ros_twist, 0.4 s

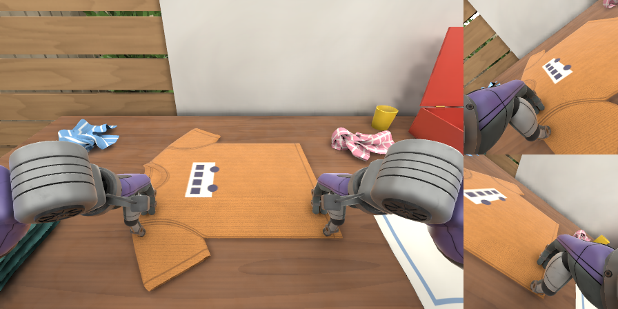R 497 -182 16, 0 0 -100, 100 0 0, 34, tips 15 22 124, 21 71 125, 4 71 125, -12 72 122. L 495 171 17, 0 0 -100, -100 0 0, 34, tips 15 -22 124, 21 -71 125, 4 -71 126, -12 -72 122. Base. Head 0 35. Camera 219 0 369, 82 0 -58, 0 -100 0

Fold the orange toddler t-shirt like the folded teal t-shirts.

right_twist: {linear: {x: 0.000, y: 0.000, z: -0.007}, angular: {x: 0.00, y: 0.00, z: 0.00}}
right_gripper: {position: 0.031}
right_thumb: {thumb_x: 0.000, thumb_y: 0.006, thumb_z: -0.002}
right_index: {index_x: 0.000, index_y: -0.004, index_z: 0.000}
right_middle: {middle_x: 0.000, middle_y: -0.005, middle_z: -0.002}
right_ring: {ring_x: 0.000, ring_y: -0.007, ring_z: 0.000}
left_twist: {linear: {x: 0.001, y: 0.000, z: -0.006}, angular: {x: 0.00, y: 0.00, z: 0.00}}
left_gripper: {position: 0.032}
left_thumb: {thumb_x: 0.000, thumb_y: -0.006, thumb_z: -0.001}
left_index: {index_x: 0.000, index_y: 0.003, index_z: 0.002}
left_middle: {middle_x: 0.000, middle_y: 0.005, middle_z: -0.001}
left_ring: {ring_x: 0.000, ring_y: 0.007, ring_z: 0.000}
cmd_vel: {linear: {x: 0.000, y: 0.000}, angular: {z: 0.000}}
head: {pan: 0.00, tilt: 0.00}
